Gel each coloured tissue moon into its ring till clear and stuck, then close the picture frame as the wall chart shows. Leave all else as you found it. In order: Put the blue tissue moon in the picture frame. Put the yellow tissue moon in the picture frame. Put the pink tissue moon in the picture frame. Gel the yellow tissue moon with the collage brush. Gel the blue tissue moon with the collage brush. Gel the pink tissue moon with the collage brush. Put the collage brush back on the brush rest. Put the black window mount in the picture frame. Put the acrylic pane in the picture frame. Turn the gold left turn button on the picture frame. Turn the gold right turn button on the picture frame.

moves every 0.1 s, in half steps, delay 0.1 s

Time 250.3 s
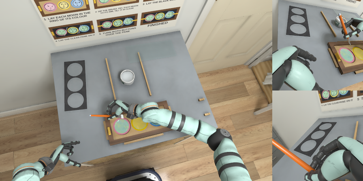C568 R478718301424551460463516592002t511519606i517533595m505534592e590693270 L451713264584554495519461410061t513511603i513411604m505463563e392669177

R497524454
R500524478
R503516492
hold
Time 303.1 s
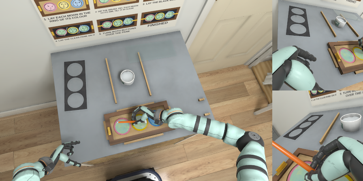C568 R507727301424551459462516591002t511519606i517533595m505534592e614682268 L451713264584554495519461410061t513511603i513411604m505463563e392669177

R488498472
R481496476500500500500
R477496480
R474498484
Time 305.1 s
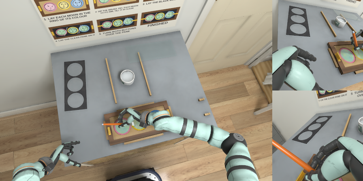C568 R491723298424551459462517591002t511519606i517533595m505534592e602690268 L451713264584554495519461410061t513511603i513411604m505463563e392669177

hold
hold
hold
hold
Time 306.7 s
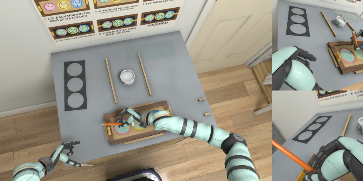C568 R491723298424551459462517591002t511519606i517533595m505534592e602690268 L451713264584554495519461410061t513511603i513411604m505463563e392669177

hold
hold
hold
hold
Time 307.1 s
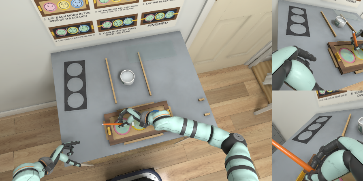C568 R491723298424551459462517591002t511519606i517533595m505534592e602690268 L451713264584554495519461410061t513511603i513411604m505463563e392669177

hold
hold
hold
hold
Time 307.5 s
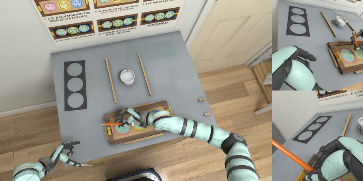C568 R491723298424551459462517591002t511519606i517533595m505534592e602690268 L451713264584554495519461410061t513511603i513411604m505463563e392669177

hold
hold
hold
hold
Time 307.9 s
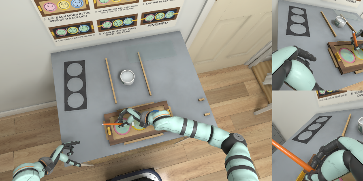C568 R491723298424551459462517591002t511519606i517533595m505534592e602690268 L451713264584554495519461410061t513511603i513411604m505463563e392669177

hold
hold
hold
hold
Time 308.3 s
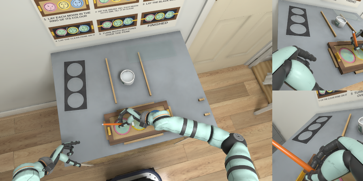C568 R491723298424551459462517591002t511519606i517533595m505534592e602690268 L451713264584554495519461410061t513511603i513411604m505463563e392669177

hold
hold
hold
R525498505
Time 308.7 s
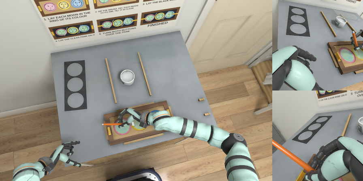C568 R491723298424551459462517591002t511519606i517533595m505534592e602690268 L451713264584554495519461410061t513511603i513411604m505463563e392669177

R548500512
R558502514
R558506514
R545508509
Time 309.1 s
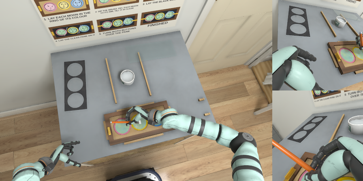C568 R501724301424551459463517591002t511519606i517533595m505534592e609686268 L451713264584554495519461410061t513511603i513411604m505463563e392669177

R530510505e516480505
R516510505e506486508
R504506504e498494505
R494500510e487496509
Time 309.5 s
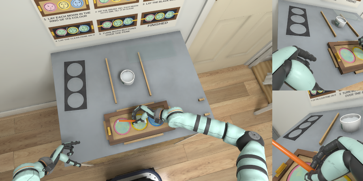C568 R507726303424551459462517591002t511519606i517533595m505534592e613682269 L451713264584554495519461410061t513511603i513411604m505463563e391669177

R485498514e478496515
R478498513
R475496512
R474496506
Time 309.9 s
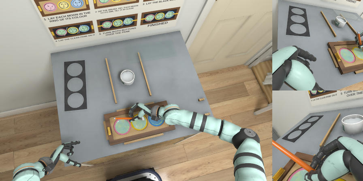C568 R502727306424551459462517591002t511519606i517533595m505534592e608682272 L451713264584554495519461410061t513511603i513411604m505463563e391669177

R473498500
R475498495
R475496490
R477496485
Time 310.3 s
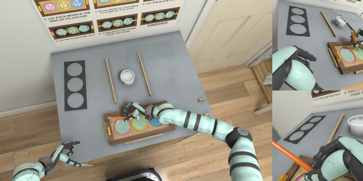C568 R496727306424551459462517591002t511519606i517533595m505534592e604684272 L451713264584554495519461410061t513511603i513411604m505463563e391669177

R480496478
R483496475
R488496475
R493494477
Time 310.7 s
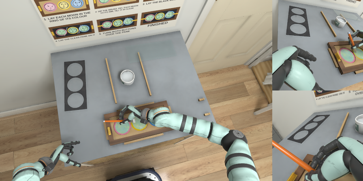C568 R492726301424551459462517591002t511519606i517533595m505534592e602689270 L451713264584554495519461410061t513511603i513411604m505463563e391669177

R497492486
R500482491
R501474497
R502482499
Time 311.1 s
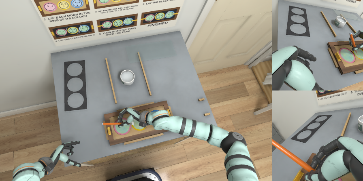C568 R491724299424551459463517591002t511519606i517533595m505534592e602690269 L451713264584554495519461410061t513511603i513411604m505463563e391669177

hold
hold
R502496499
hold
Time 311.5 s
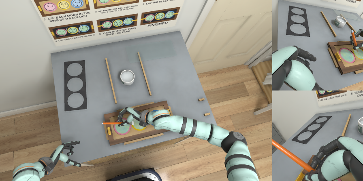C568 R491723299424551459462517591002t511519606i517533595m505534592e602689269 L451713264584554495519461410061t513511603i513411604m505463563e391669177

hold
hold
hold
hold
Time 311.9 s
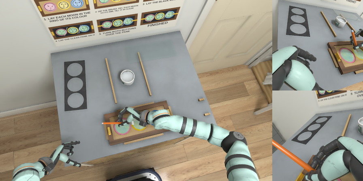C568 R491723299424551459462517591002t511519606i517533595m505534592e602689269 L451713264584554495519461410061t513511603i513411604m505463563e391669177

hold
hold
hold
hold
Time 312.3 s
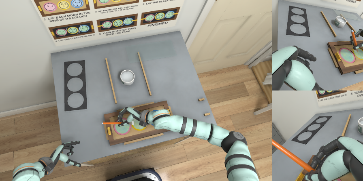C568 R491723299424551459462517591002t511519606i517533595m505534592e602689269 L451713264584554495519461410061t513511603i513411604m505463563e391669177

hold
hold
hold
hold
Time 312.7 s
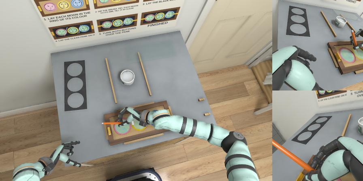C568 R491723299424551459462517591002t511519606i517533595m505534592e602689269 L451713264584554495519461410061t513511603i513411604m505463563e391669177

hold
hold
hold
hold
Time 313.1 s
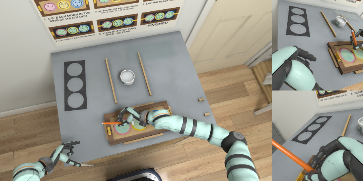C568 R491723299424551459462517591002t511519606i517533595m505534592e602689269 L451713264584554495519461410061t513511603i513411604m505463563e391669177

hold
hold
hold
hold
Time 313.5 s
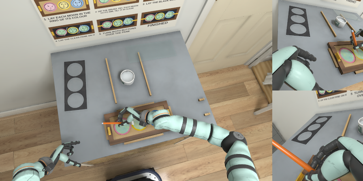C568 R491723299424551459462517591002t511519606i517533595m505534592e602689269 L451713264584554495519461410061t513511603i513411604m505463563e391669177

hold
hold
hold
hold
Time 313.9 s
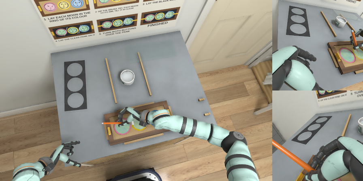C568 R491723299424551459462517591002t511519606i517533595m505534592e602689269 L451713264584554495519461410061t513511603i513411604m505463563e391669177

hold
hold
hold
hold
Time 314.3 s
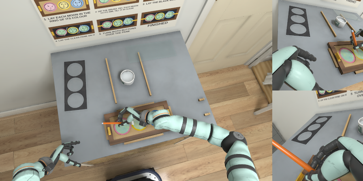C568 R491723299424551459462517591002t511519606i517533595m505534592e602689269 L451713264584554495519461410061t513511603i513411604m505463563e391669177

hold
hold
hold
hold
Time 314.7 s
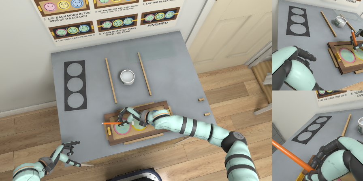C568 R491723299424551459462517591002t511519606i517533595m505534592e602689269 L451713264584554495519461410061t513511603i513411604m505463563e391669177

hold
hold
hold
hold
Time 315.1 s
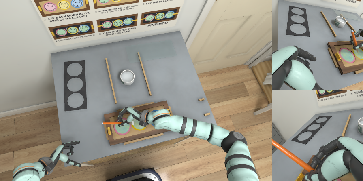C568 R491723299424551459462517591002t511519606i517533595m505534592e602689269 L451713264584554495519461410061t513511603i513411604m505463563e391669177

hold
hold
hold
hold
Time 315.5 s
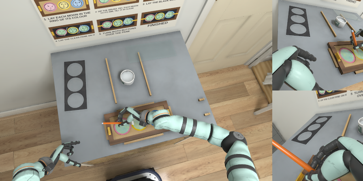C568 R491723299424551459462517591002t511519606i517533595m505534592e602689269 L451713264584554495519461410061t513511603i513411604m505463563e391669177

hold
R527494505
R555490513
R576488518
